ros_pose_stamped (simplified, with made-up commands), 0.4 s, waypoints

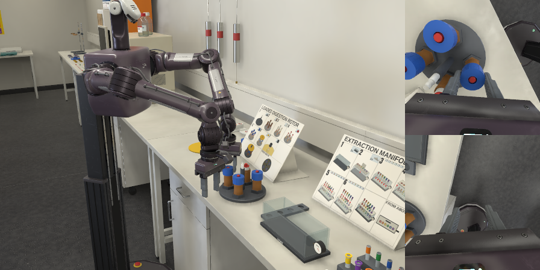R 556 -306 170, 0 0 -100, -37 -93 0, 53. L 518 38 105, 0 0 -100, -100 -8 0, 46. Base. Camera 981 -1512 810, -33 89 -32, 94 34 -2
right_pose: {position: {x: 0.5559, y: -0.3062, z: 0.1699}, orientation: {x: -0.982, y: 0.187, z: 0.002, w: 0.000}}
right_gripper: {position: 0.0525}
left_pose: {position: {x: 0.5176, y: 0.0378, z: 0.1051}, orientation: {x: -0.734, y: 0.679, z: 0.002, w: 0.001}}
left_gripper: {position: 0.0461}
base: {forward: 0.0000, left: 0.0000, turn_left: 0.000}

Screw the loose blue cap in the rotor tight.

right_pose: {position: {x: 0.5561, y: -0.3064, z: 0.1701}, orientation: {x: -0.982, y: 0.188, z: 0.003, w: 0.000}}
left_pose: {position: {x: 0.5175, y: 0.0379, z: 0.1044}, orientation: {x: -0.389, y: 0.921, z: 0.001, w: 0.001}}
left_gripper: {position: 0.0364}
